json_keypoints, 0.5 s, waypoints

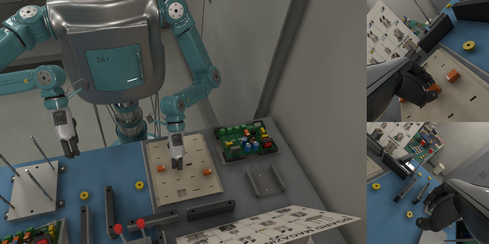R 445 -157 198, 0 0 -100, 100 0 0, 34, tips 15 23 124, 21 71 125, 4 71 125. L 471 153 31, 0 0 -100, -100 1 0, 11, tips 15 -33 124, 24 -59 126, 7 -59 125. Base. Camera 1000 47 892, -63 16 -76, 23 97 1
{"right": {"points": [444.8, -157.7, 317.5, 417.9, -157.6, 197.5, 471.6, -157.3, 197.5], "thumb": [15.3, 22.5, 124.5], "index": [21.0, 71.2, 125.3], "middle": [4.2, 71.2, 125.2]}, "left": {"points": [471.0, 152.5, 151.1, 455.8, 152.7, 31.1, 487.0, 152.4, 31.2], "thumb": [15.4, -33.0, 124.3], "index": [24.0, -59.0, 125.6], "middle": [6.7, -59.2, 125.3]}, "base": [0.0, 0.0, 0.000]}

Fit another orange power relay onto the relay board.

{"right": {"points": [444.7, -157.5, 317.6, 417.9, -157.4, 197.6, 471.6, -157.2, 197.6], "thumb": [15.9, 22.1, 124.5], "middle": [4.2, 71.3, 125.6]}, "left": {"points": [453.8, 221.6, 183.5, 444.6, 225.6, 63.5, 463.1, 217.8, 63.5], "thumb": [16.2, -44.7, 120.1], "index": [23.1, -53.0, 123.4], "middle": [5.6, -54.1, 123.0]}}
